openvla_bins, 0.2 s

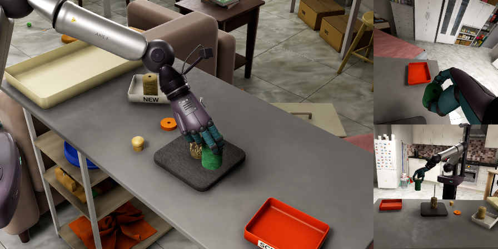R 61 37 1069, 36 66 66, 34 57 -75, 44, tips 16 16 124, 24 74 125, 7 75 125, -10 43 56, -22 42 51. Base. Camera 889, 0 -80 -60

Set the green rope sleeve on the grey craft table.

129 163 140 128 136 135 77 128 128 128 128 128 128 128 128 128 128 128 128 128 128 128 128 128 128
